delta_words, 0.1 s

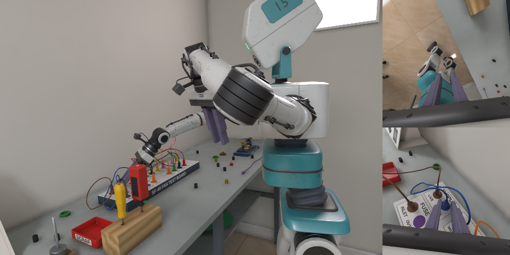R -321 405 1074, -67 71 -23, -32 0 95, 24. L 80 175 783, 24 95 18, -62 0 79, 24. Base. Camera 1324, -1 17 99, 100 6 0

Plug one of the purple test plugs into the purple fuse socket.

R right 5 up 10 away 1 tipaway 0 L right 0 B500500500
